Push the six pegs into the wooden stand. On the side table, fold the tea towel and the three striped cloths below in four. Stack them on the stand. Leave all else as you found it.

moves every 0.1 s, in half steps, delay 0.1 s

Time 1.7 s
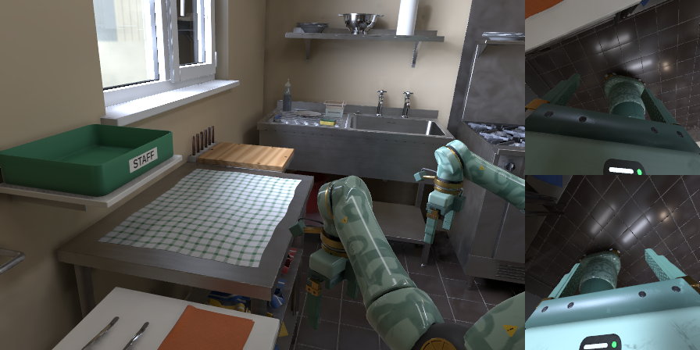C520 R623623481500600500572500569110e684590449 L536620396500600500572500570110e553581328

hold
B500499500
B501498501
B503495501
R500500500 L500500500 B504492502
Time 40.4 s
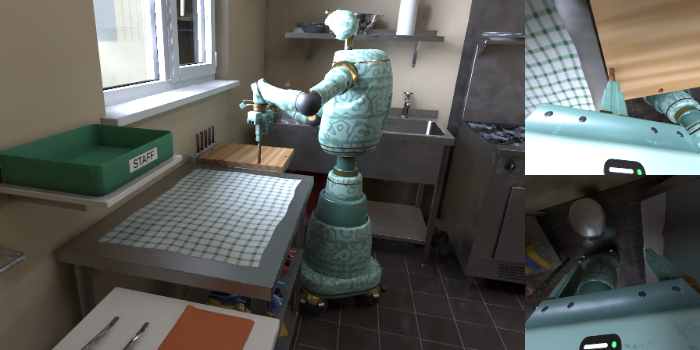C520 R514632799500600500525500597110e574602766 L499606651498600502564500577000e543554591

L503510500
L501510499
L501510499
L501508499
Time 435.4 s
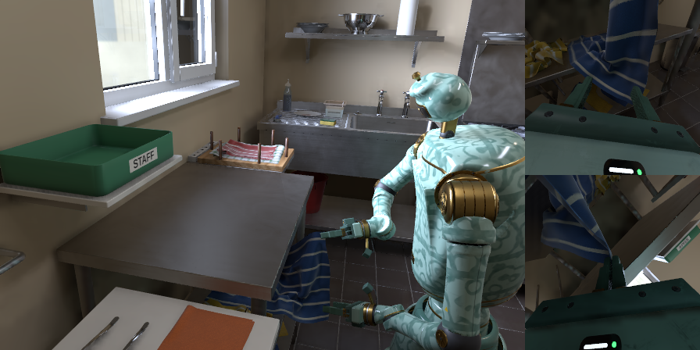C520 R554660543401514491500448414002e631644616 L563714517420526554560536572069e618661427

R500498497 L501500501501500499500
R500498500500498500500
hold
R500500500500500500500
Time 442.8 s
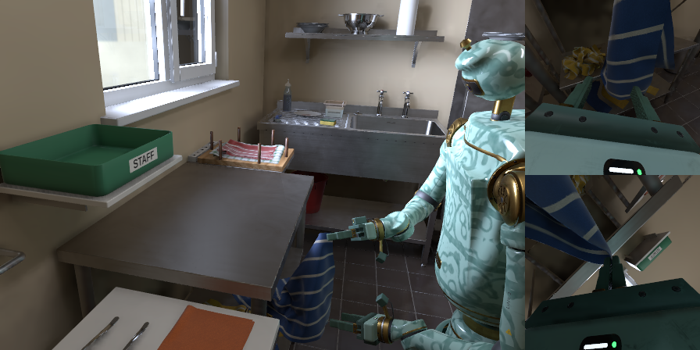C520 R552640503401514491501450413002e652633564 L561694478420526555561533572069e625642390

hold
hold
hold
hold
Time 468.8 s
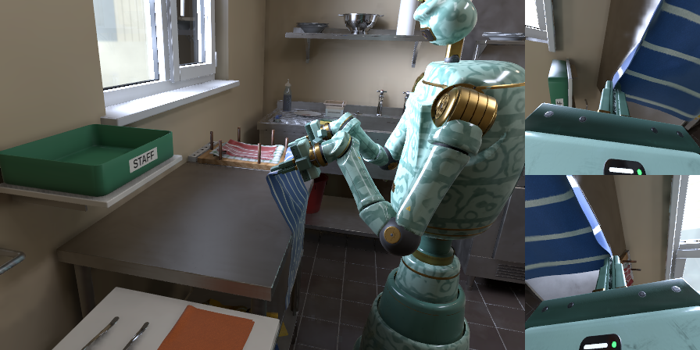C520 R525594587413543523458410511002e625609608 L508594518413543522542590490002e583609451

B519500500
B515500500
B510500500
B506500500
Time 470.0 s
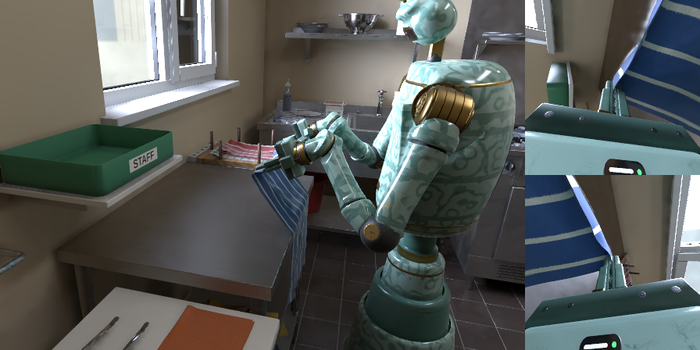C520 R516594590413543523458410511002e615609611 L499594521413543522542590490002e574609453

hold
hold
hold
hold
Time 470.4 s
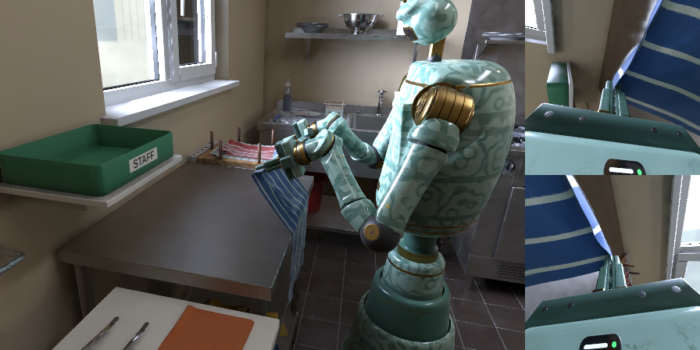C520 R516594590413543523458410511002e615609611 L499594521413543522542590490002e574609453

hold
R487498505 L486498503
R472496509500500497500 L470498508500500497500
R455494512498500496500 L454498511498500496500
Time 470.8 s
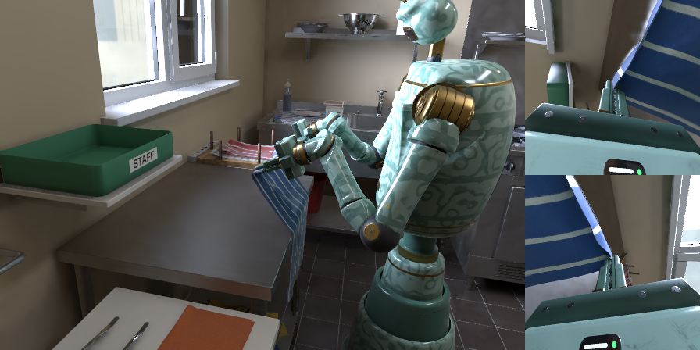C520 R516594590413543522458410511002e614608611 L499594521413543522542590490002e573608454

R447492515498500496500 L444498513498500496500
R444492515500498494500 L442494514498502496500
R442490514497498494500 L442494514497502494500
R441490515498500496500 L439492514498500496500
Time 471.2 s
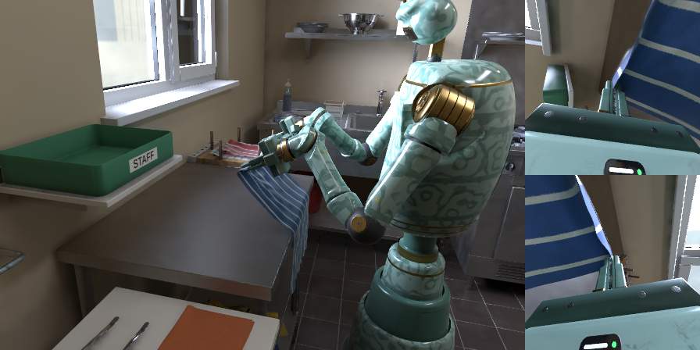C520 R504592593414547522455412511002e605605611 L486594524414546522545589489002e565605458

R441490515498500496500 L439492514500500497500
R441488513 L441490515500500497500
R441486513500500497500 L441488515498500496500
R441488515500500497500 L442488514
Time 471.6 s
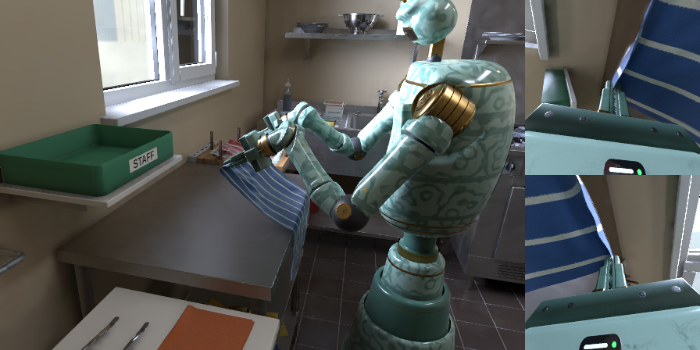C520 R492590596416550521452413512002e594599610 L474593527416549521548587488002e556599463

R442488514500500497500 L441488513500500497500
R442486514500500497500 L442486514500500497500
R442486514500500497500 L442486514500500497500
R441486513499500499500 L442486514
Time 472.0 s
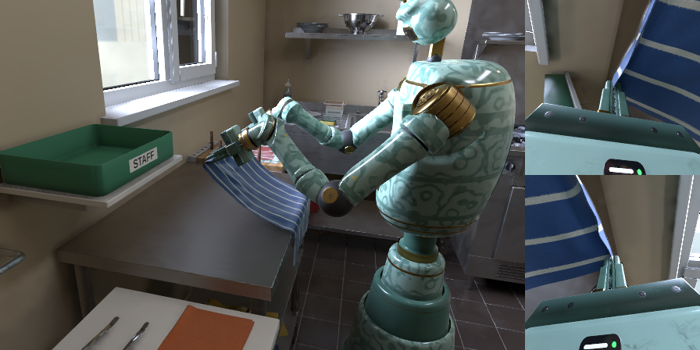C520 R478588600417552522450415513002e584592610 L460590530417552521550586487002e548592469

R441486513 L439486514
R442486514 L439486514500502500500
R442486514500498500500 L442486514
R448488514 L449486512500500500500
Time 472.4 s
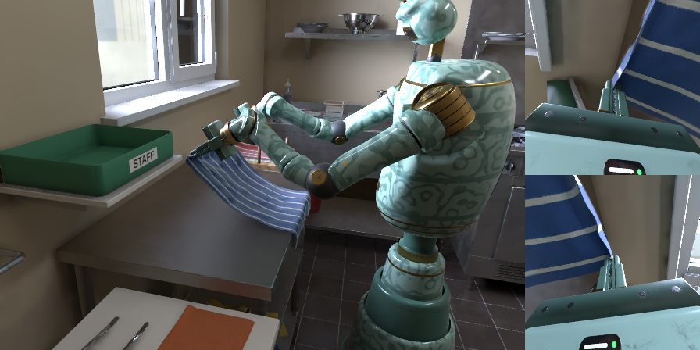C520 R464585603418553521449415513002e575583608 L446588534418553521551585487002e540582474

R456490511 L456488511
R465490508 L465488511
R475492506 L475492506
R487496502 L487494502
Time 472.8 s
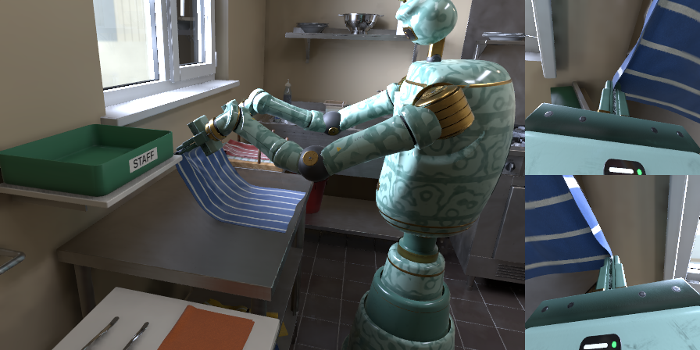C520 R454583606418553521448415513002e568574606 L436586537418553521551585487002e536573480

R497498500
hold
hold
hold
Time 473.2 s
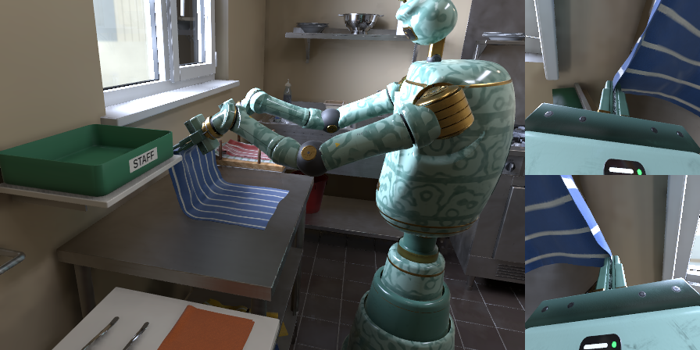C520 R452582606418553521448415513002e567572605 L434585537418553521551585487002e535571481

hold
hold
hold
hold
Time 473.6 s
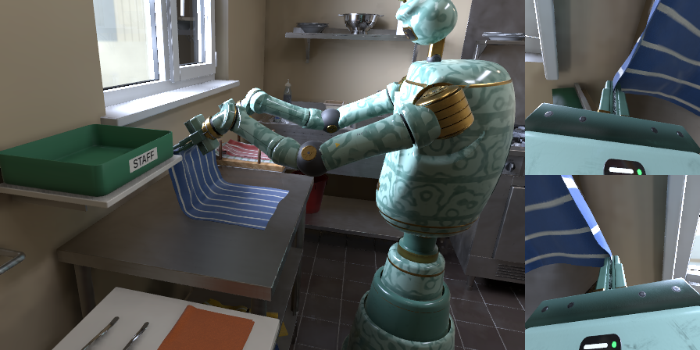C520 R452583606418553521449415513002e567572605 L434585537418553521551585487002e535571481

hold
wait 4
R504498498 L503498500
R514492497 L514494497
R528486494500500497500 L528488491500500497500
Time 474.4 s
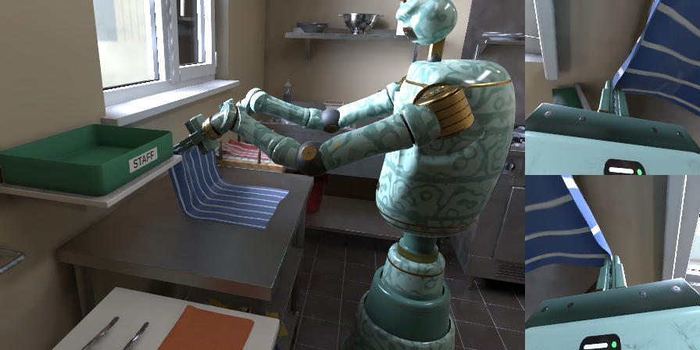C520 R452582606418553521449415513002e567572605 L435585537418553521551585487002e535571481

R545482488498500496500 L544482489498500496500
R556482485498500496500 L555482486497500494500
R562486484500500494500 L559486482497500494500
R562494484498502493500 L559492482500500494500
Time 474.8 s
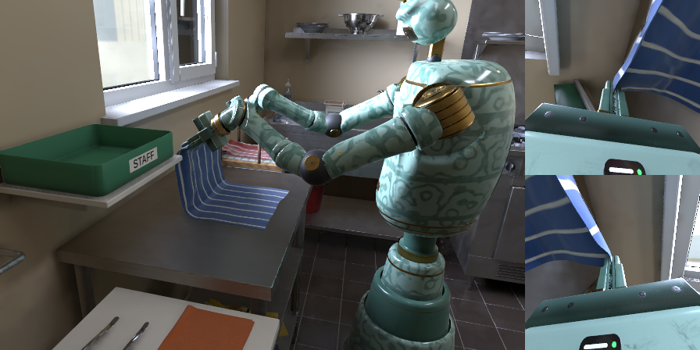C520 R460580604419555520447416513002e571578607 L441583535419554521553584486002e537577477

R560504483 L559504485500500494500
R558514483498500496500 L556514485498500496500
R556528485 L552526486498500496500
R552538486500500497500 L546534486498500496500
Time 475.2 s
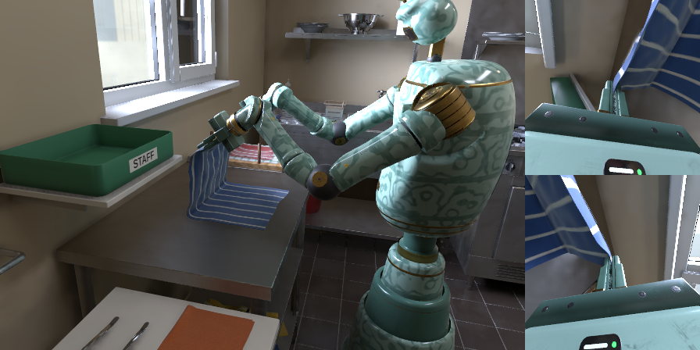C520 R474580600421558520444418514002e577586608 L456583531421558521556582486002e542585473

R546542486500500497500 L544540486
R544546486498500496500 L542546488500500497500
R542548488 L539548488498500496500
R542548488500500497500 L538546489
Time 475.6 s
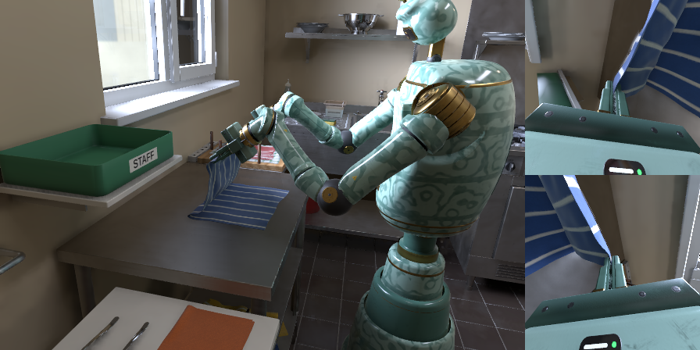C520 R483587598422559520443419515002e585594608 L464590528422559520557581486002e549593468

R542548488500500497500 L538546489
R542548488500500497500 L538546489499500499500
R544546486500500497500 L539544488500500497500
R545544488498500496500 L541542486500500497500
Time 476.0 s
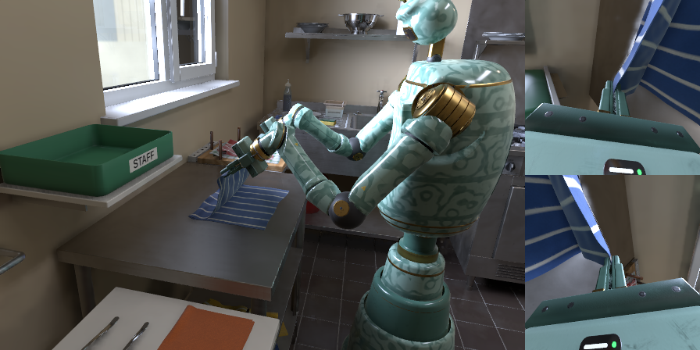C520 R494599595423561519441420515002e595601608 L473602525423561520559580485002e556600463

R544544486 L541542486498500496500e529518472
R544544486500500497500 L539542488
R544544486 L538542486500500497500
R545544485500500497500 L539544488500500497500
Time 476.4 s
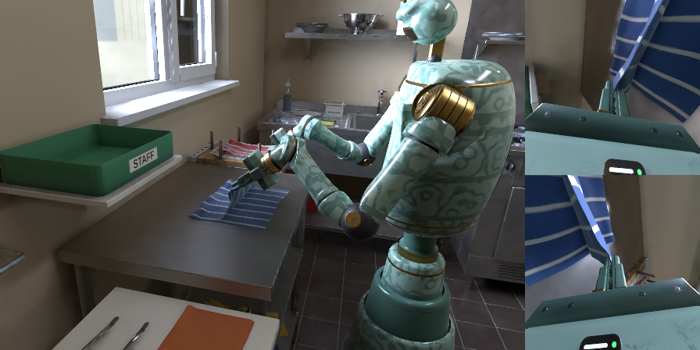C520 R503609592424562519440422515002e604606609 L482611522424562519560578485002e563604458

R545544485 L539542488
R545544488500502497500 L539542488500500497500
R545546488 L539542488
R544544486499500499500 L538542486499500499500
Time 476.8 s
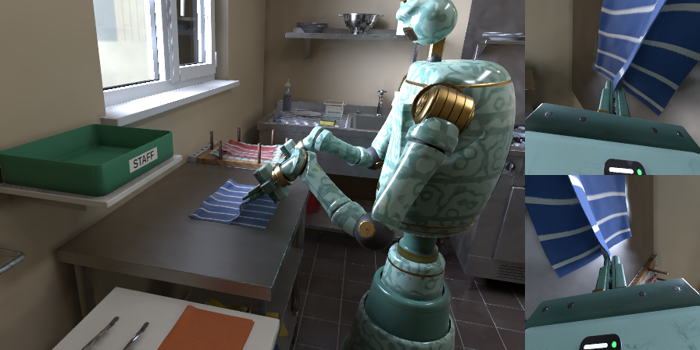C520 R513619589425564519438423515002e614609609 L491620519425563519562577485002e571607452

R541538489 L535538489499500499500
R537534491 L531534491
R527526492 L525526494
R518518495 L518518495
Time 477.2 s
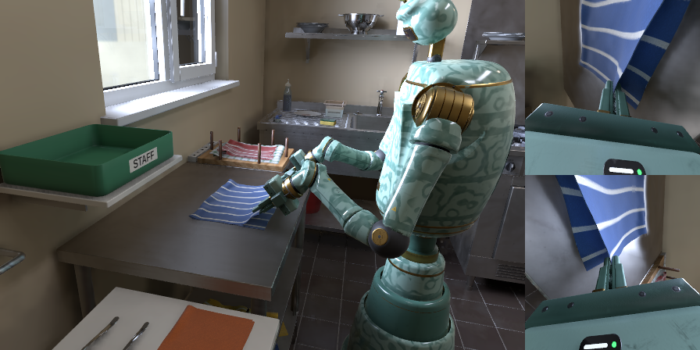C520 R522628586426564519438423516002e624611609 L498629517426564519562577484002e578609448

R511510497 L510510498
hold
hold
hold
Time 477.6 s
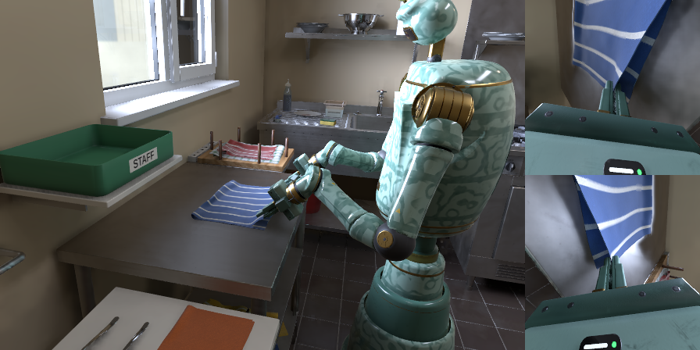C520 R524630585426564519438423516002e627611610 L501631516426564519562577484002e580610446

L501498499
hold
R499500501
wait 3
R500496500500500500512 L497498500500500500512
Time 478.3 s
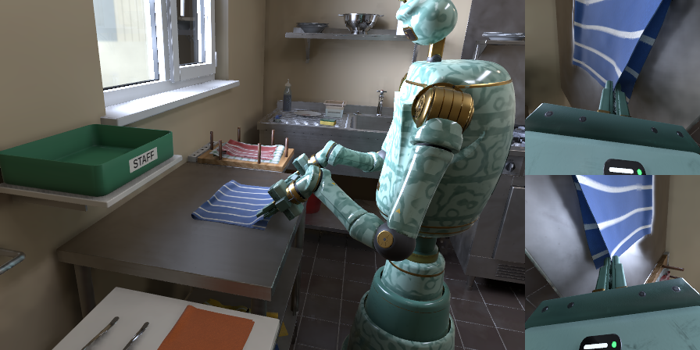C520 R524630585426564519438423516002e626611610 L501631516426564519562577484002e580610446

R497494500500500500526 L496496502500500500526
R496494502 L494494503
L496494502
R499498501 L497496500
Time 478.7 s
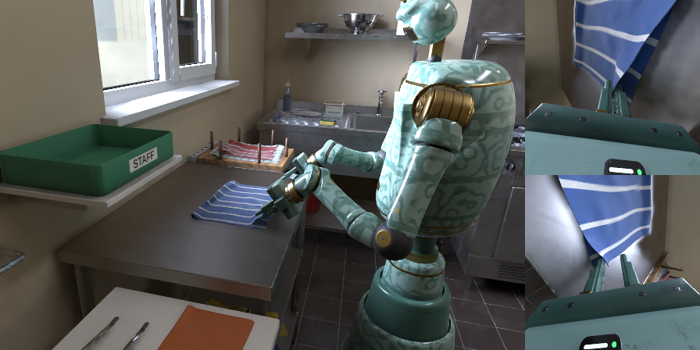C520 R523629586426564519438423516028e626611610 L500630517426564519562577484019e579609447

R500498500
hold
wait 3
R511498497 L511498497
R522496494 L524496495
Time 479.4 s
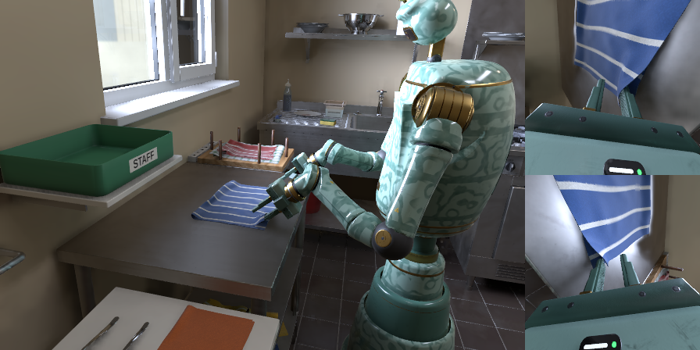C520 R523629586426564519438423516028e626611610 L499630517426564519562577484028e579609447

R537494491 L537494491
R544492489e531500505 L544494489
R546492489 L546494486
R544494489 L544494489
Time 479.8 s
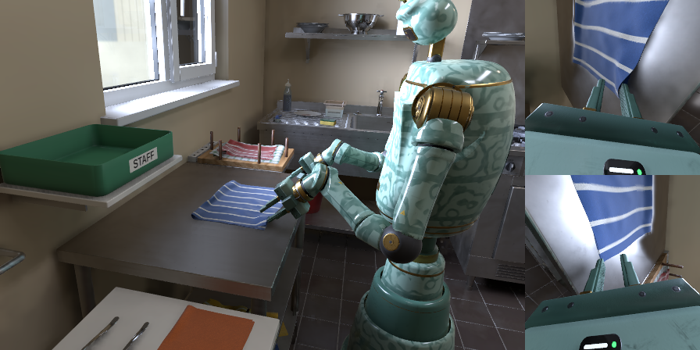C520 R530628584426564519438423516028e631611610 L506629515426564519562577484028e584610444

R535496492 L535496492
R522498494 L524498495
R511498497
hold
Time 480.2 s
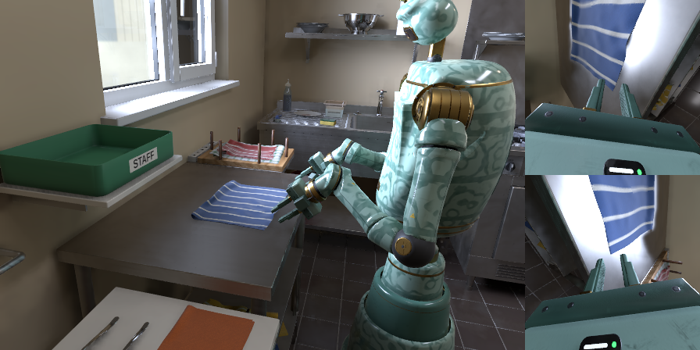C520 R538627582426564519438423516028e637611610 L514628513426564519562577484028e590611441

L500498500
hold
R499498499500500500503 L500498500500500500503
R498494493496504499500 L496492499496504499500
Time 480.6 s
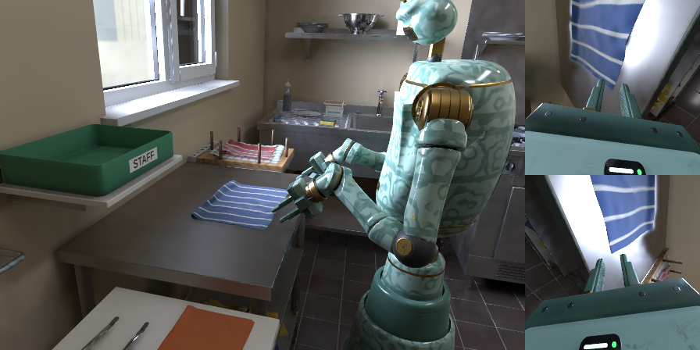C520 R538627582426564519438423516028e637611610 L514628513426564519562577484028e590611441

R497486486490510496504 L492484500490510496506
R495478476484516493500 L486474503486516495500
R492474470481520493505 L482468505481520493505
R491472466481520493500 L480466503479522493500
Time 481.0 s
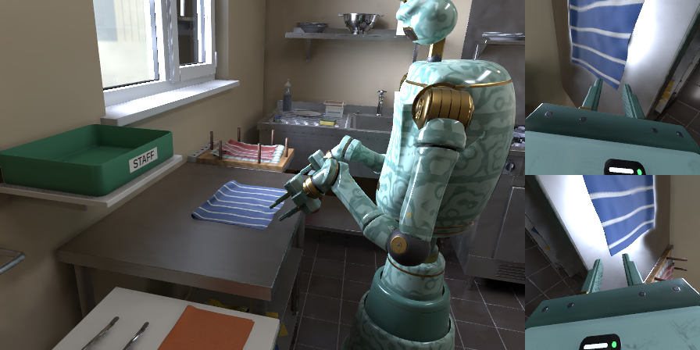C520 R538625579429567519437426525035e635614602 L513625513429567520563574475035e585610442

R489472465480522492505 L477468503479522493505
R489474465479522493500 L476470505480520492500
R489478468481520493500e470496427 L478474506481518493500
R494488480490512496500e471496481 L486484503489512497500
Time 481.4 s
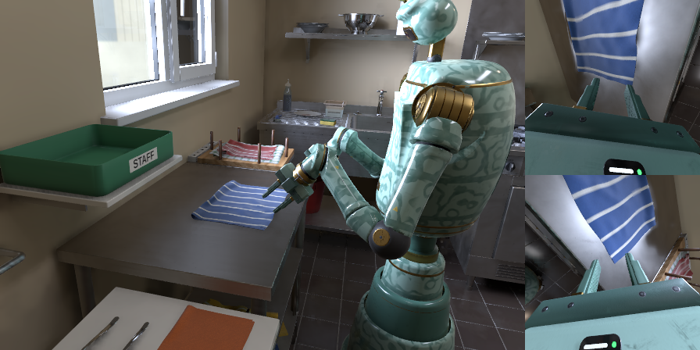C520 R535619571435574519439435546045e629616582 L508618514436574519561565454045e575608446

R498496493e474500533
Re474498556
R497496494496504499504e474496533 L496494502496504499504
R492490479486512495500e473496477 L484486502489512495500
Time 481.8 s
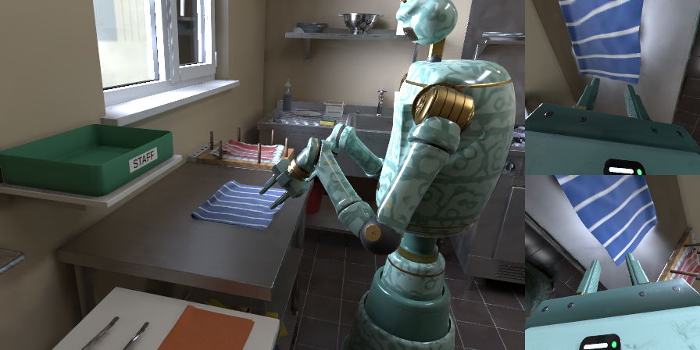C520 R534617569438576519441438552045e623615585 L506616514438576519559562448045e572607447

R490488473484514493500e475496454 L480484503486514495500
R494492483e480496486 L489492503491508497500
R498496496497502500505e485496522 L499496501499502499505
R497496492493506499500e483496506 L494496503494506497500
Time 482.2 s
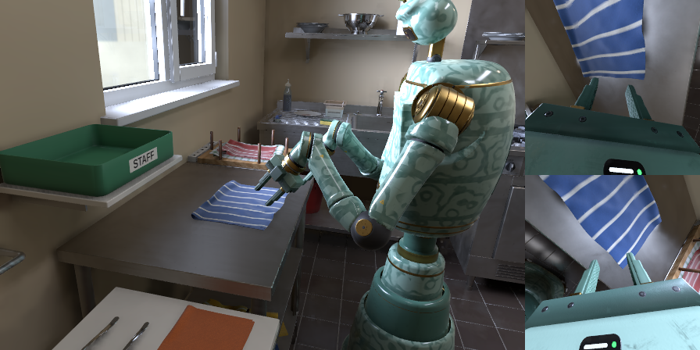C520 R533615565442579518444445561049e618614581 L503614515441579518556555439049e567605450

R492492476486514495500 L482490505487514496500
R490492473487512496500e478494465 L480490503487514496500
R494496486494506497500e475494512
Re473494546
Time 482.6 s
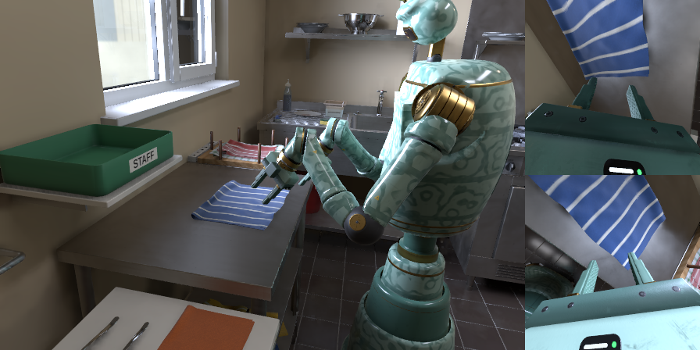C520 R531614561444582516447451569054e614613578 L500613516445582516553550431054e562602452

R501498499497502500505e474492542 L499498501497502500505
R494498483490508496500e479494496 L486498503490510496500
R488496469486514495500e481492462 L476496505486516495500
R491496478490510496500e483492481 L484496502490510496500
